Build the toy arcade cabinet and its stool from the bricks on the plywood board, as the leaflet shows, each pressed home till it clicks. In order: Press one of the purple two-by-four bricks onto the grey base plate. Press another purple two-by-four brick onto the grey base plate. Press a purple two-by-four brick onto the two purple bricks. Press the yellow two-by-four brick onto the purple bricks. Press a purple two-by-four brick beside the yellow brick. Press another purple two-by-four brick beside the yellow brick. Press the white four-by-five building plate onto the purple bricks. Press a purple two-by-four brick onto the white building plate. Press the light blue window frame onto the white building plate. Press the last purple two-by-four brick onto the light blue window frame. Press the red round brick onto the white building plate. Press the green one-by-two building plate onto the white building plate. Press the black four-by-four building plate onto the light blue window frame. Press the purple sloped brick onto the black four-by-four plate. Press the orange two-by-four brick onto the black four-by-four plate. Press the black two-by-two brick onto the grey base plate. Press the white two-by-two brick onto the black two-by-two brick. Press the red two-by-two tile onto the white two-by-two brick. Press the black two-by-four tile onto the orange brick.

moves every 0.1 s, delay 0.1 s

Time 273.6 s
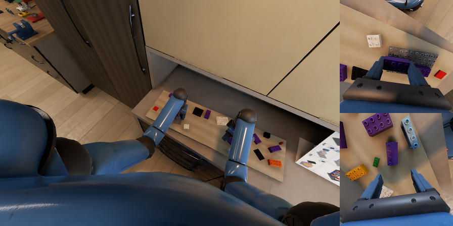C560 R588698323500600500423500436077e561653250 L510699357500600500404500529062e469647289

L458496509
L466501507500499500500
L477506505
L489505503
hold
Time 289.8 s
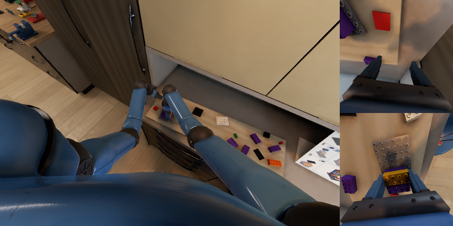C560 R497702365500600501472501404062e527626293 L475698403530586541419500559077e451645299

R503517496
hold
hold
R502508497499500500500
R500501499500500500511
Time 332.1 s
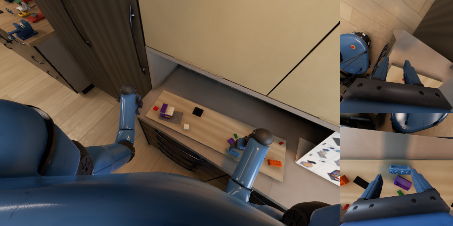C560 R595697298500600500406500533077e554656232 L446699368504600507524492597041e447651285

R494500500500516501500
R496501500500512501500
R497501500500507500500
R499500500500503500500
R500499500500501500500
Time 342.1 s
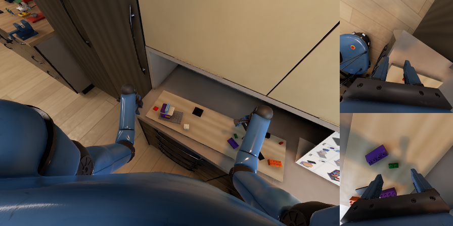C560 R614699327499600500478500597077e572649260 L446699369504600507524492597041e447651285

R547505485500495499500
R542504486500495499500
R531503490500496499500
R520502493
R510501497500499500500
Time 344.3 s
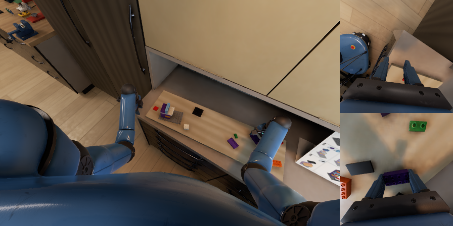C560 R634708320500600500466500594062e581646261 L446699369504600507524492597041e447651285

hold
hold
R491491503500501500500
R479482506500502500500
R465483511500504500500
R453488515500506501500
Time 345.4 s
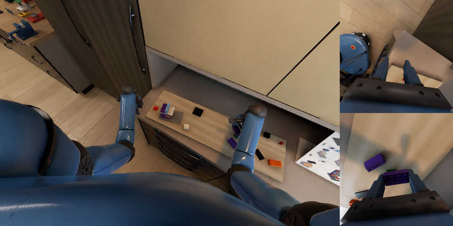C560 R597697332501600500481500598062e566650260 L446699369504600507524492597041e447651285

R449490516500506501500
R449489517500506501500
R449490517500506500500
R449490517500506500500
R449490516501506501500
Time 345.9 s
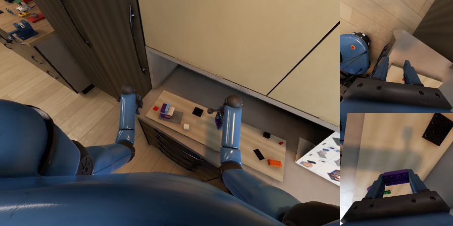C560 R569692342501600499493501600062e558649264 L446699369504600507524492597041e447651285

R449489516501506501500
R450489516500507501500
R450490516500507500500
R449490517500506500500
R449489517500506501500
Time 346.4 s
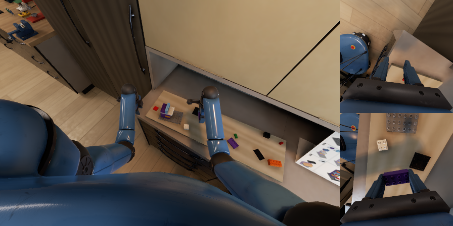C560 R541686351501600500505500600062e548645273 L446699369504600507524492597041e447651285

R449489516500506501500
R449490516500506500500
R450490516501506500500
R449489517501506501500
R449489516500506501500
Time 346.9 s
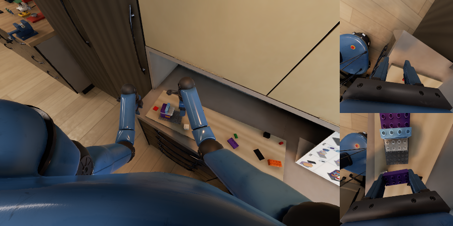C560 R513681360500600500517500599062e536635285 L446699369504600507524492597041e447651285

R449489516500506500500
R451491516501506500500
R459497513501505501500
R471503509500504501500
R485503505
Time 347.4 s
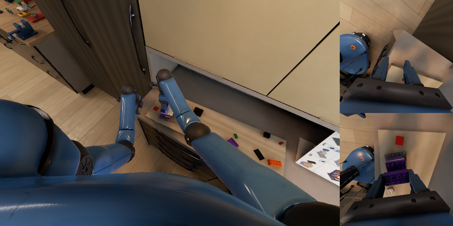C560 R489678367500600499527500596062e523620295 L446699369504600507524492597041e447651285

R496501502
hold
hold
hold
hold
R500502500
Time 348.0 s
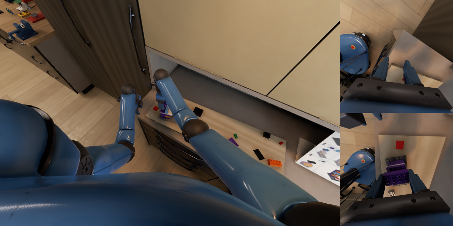C560 R488679368500600500528500596062e522619296 L446699369504600507524492597041e447651285

R501506500
R501509500
R501511499
R501509499
R501508500
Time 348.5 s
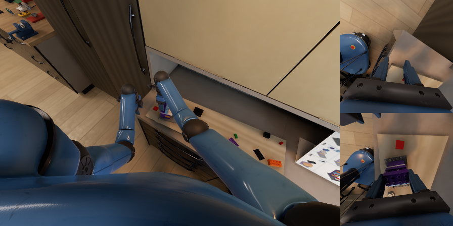C560 R488683368500600500528500596062e522619296 L446699369504600507524492597041e447651285

R501506500
R500505500
R501506499
R501509499
R502515497499500499500
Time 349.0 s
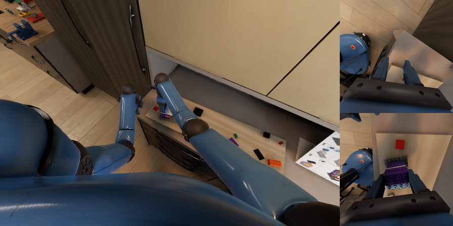C560 R488685368500600500528500596062e522619297 L446699369504600507524492597041e447651285

R503520496498500499500
R503518496
R503518496
hold
hold
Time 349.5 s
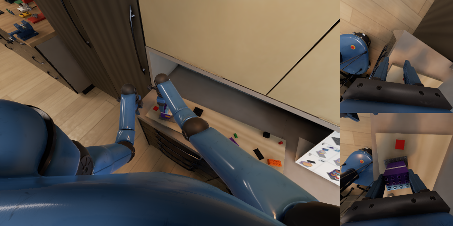C560 R488686369500600500528500596062e522618298 L446699369504600508524492597041e447651286

R502509498499500500500
R500501499500500500511
R500499500
hold
hold
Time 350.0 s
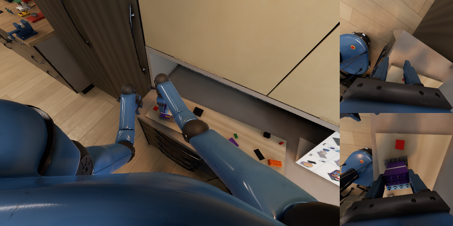C560 R488686368500600500528500596071e522619295 L446699368504600507524492597041e447651285

R500496498
R501485498501498500500
R505474496501496500460
R518475491502492499460
R533484486504488498460
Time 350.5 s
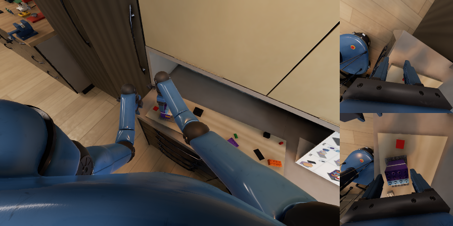C560 R489680367500600501525499597073e523622294 L446699369504600507524492597041e447651285

R544499483504488499500
R548512482503489499471
R550519483502490498500
R549520484502490498500
R549520484503490498500
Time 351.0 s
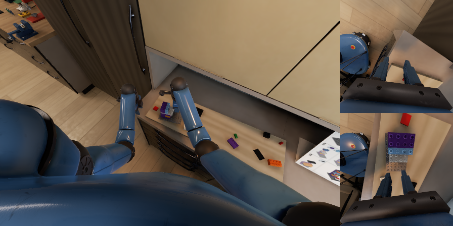C560 R512680359501600508504492600029e536639280 L446699369504600507524492597041e447651285

R549520483503489497500
R549519483503489497500
R548519484503490498500
R548519484503490498500
R549518484503489497500
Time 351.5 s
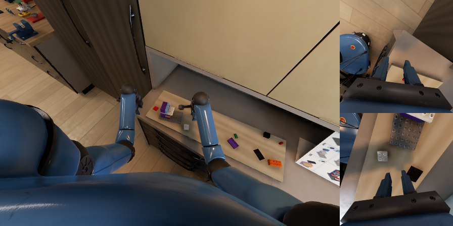C560 R539691350502599514483486598029e548649264 L446699369504600507524492597041e447651285

R549516484503489496500
R550515484504489496500
R551512484503488497500
R551510485502489497500
R552507485501490496500
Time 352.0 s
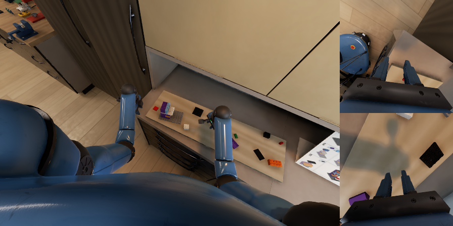C560 R566700341504598521462482591029e555654250 L446699369504600507524492597041e447651285

R552506485499490496500
R552504484498490497500
R553502485498491497500
R553500485498492497500
R553499486498492497500
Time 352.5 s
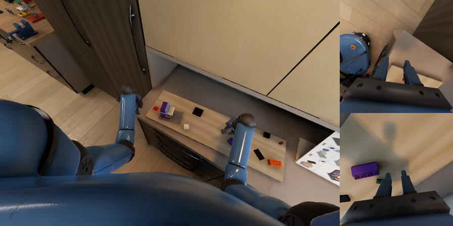C560 R595703332505598521445485582029e561654247 L446699369504600507524492597041e447651285

R553498486498491497500
R552497486498491497500
R552496486499491497500
R553496486498491497500
R553496486498491497500
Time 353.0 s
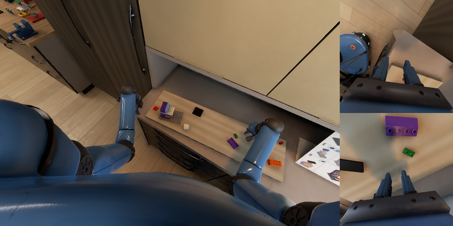C560 R624702324506598519431490572029e570651251 L446699369504600507524492597041e447651285

R553496486498491497500
R553496486498491497500
R553495486498491497500
R553496487498491498500
R551498488498492498500
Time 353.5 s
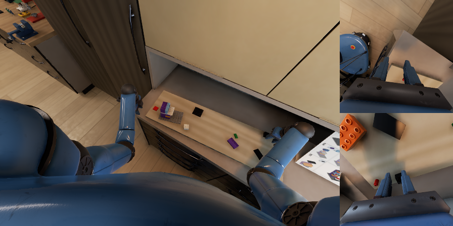C560 R657699316507598517418496557029e591643258 L446699369504600507524492597041e447651285

R542502494498492498500
R529506499499493498500
R515504501499496498500
hold
hold
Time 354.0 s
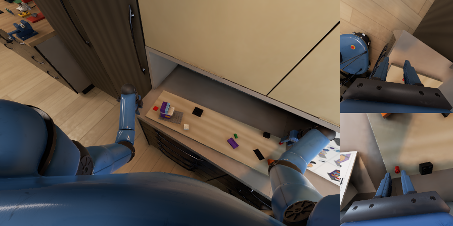C560 R673701313508599515412500547029e602635261 L446699369504600507524492597041e447651285

R499500500
hold
R500501500
R497507500
R495514500
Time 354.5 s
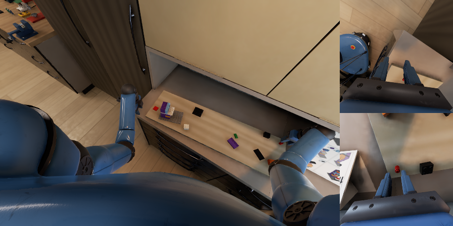C560 R673701314508599515412500548029e602635262 L446699369504600507524492597041e447651285

R496516501
R499513500
R500507500
R500502500
R500500500
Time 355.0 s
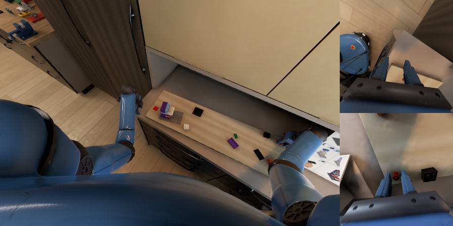C560 R672708314508599515412500548029e601635262 L446699369504600507524492597041e447651285

R500500500500500500471
hold
hold
hold
hold
hold
